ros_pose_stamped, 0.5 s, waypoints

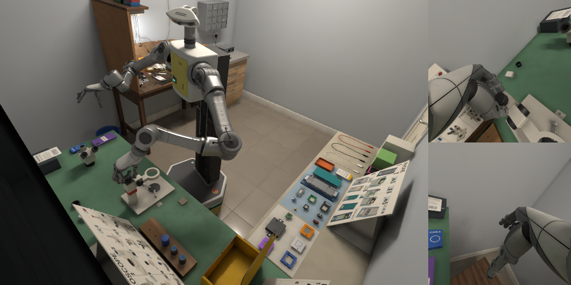R 603 -278 205, 35 -3 -94, 85 -42 32, 104, tips 9 -10 133, 25 112 135, 6 113 135, -11 113 131. L 578 423 188, -1 -1 -100, -100 2 1, 36, tips 14 -25 135, 26 -76 136, 7 -77 135, -10 -43 71. Base. Camera 673 1176 956, -45 -64 -62, -84 54 7
right_pose: {position: {x: 0.6032, y: -0.2776, z: 0.2047}, orientation: {x: 0.830, y: 0.528, z: 0.141, w: 0.105}}
right_gripper: {position: 0.1037}
right_thumb: {thumb_x: 0.0088, thumb_y: -0.0100, thumb_z: 0.1331}
right_index: {index_x: 0.0249, index_y: 0.1123, index_z: 0.1349}
right_middle: {middle_x: 0.0065, middle_y: 0.1127, middle_z: 0.1353}
right_ring: {ring_x: -0.0114, ring_y: 0.1131, ring_z: 0.1313}
left_pose: {position: {x: 0.5785, y: 0.4226, z: 0.1875}, orientation: {x: 0.700, y: -0.714, z: 0.000, w: 0.006}}
left_gripper: {position: 0.0356}
left_thumb: {thumb_x: 0.0143, thumb_y: -0.0247, thumb_z: 0.1346}
left_index: {index_x: 0.0258, index_y: -0.0763, index_z: 0.1358}
left_middle: {middle_x: 0.0068, middle_y: -0.0766, middle_z: 0.1355}
left_ring: {ring_x: -0.0105, ring_y: -0.0435, ring_z: 0.0712}
base: {forward: 0.0000, left: 0.0000, turn_left: 0.000}

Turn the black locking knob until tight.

right_pose: {position: {x: 0.6034, y: -0.2780, z: 0.2043}, orientation: {x: 0.830, y: 0.528, z: 0.141, w: 0.105}}
right_thumb: {thumb_x: 0.0088, thumb_y: -0.0099, thumb_z: 0.1331}
right_index: {index_x: 0.0249, index_y: 0.1122, index_z: 0.1349}
right_middle: {middle_x: 0.0065, middle_y: 0.1127, middle_z: 0.1354}
right_ring: {ring_x: -0.0114, ring_y: 0.1130, ring_z: 0.1314}
left_pose: {position: {x: 0.5797, y: 0.4225, z: 0.1882}, orientation: {x: 0.867, y: -0.498, z: 0.001, w: 0.001}}
left_gripper: {position: 0.0121}
left_thumb: {thumb_x: 0.0149, thumb_y: -0.0295, thumb_z: 0.1347}
left_index: {index_x: 0.0258, index_y: -0.0653, index_z: 0.1358}
left_middle: {middle_x: 0.0069, middle_y: -0.0721, middle_z: 0.1357}
left_ring: {ring_x: -0.0105, ring_y: -0.0435, ring_z: 0.0713}
base: {forward: 0.0000, left: 0.0000, turn_left: 0.001}
